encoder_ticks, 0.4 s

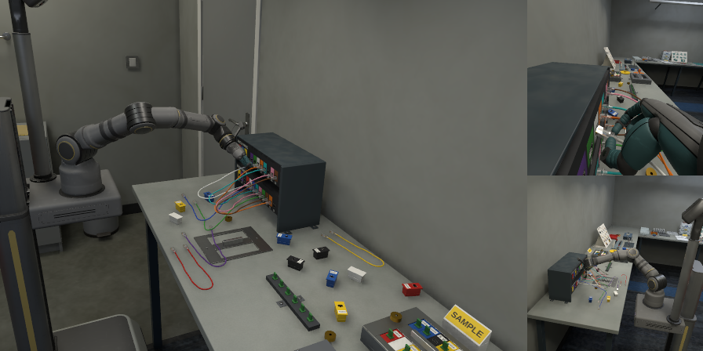R joints 44 60 65 80 70 -83 -22, 628 -194 181, 61 -24 -75, -32 -95 4, 2, tips 15 28 90, 15 47 92, 5 38 53. Torso joints 586. Base. Camera -11 -1476 706, 44 82 -36, 89 -45 5
2554,2728,2784,2957,2848,1109,1796,2,15,28,90,15,47,92,5,38,53,586,0,0,2048

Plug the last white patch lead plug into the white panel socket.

2643,2701,2820,3029,2842,1228,1689,0,16,37,86,17,38,87,5,38,53,586,0,0,2048
